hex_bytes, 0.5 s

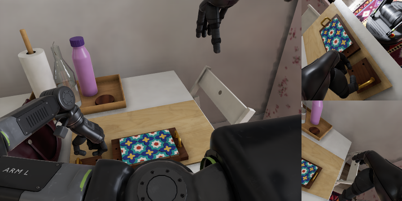R 139 212 570, 0 100 0, -15 0 99, 96, tips 15 -12 123, 21 106 124, 4 106 125, -13 107 122, -28 104 102. L -235 548 493, -31 95 -7, -92 -32 -22, 8, tips 18 -31 106, 18 -63 108, 7 -43 74, -10 -41 66, -22 -40 59. Base. Camera 621, -3 57 82, 100 6 0

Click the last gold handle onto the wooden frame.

80080080080080080000080080080080080080080080080080080080080080080081E92E8D282F7FB81EEAC800800800800800800800800800800800800800800800800800800
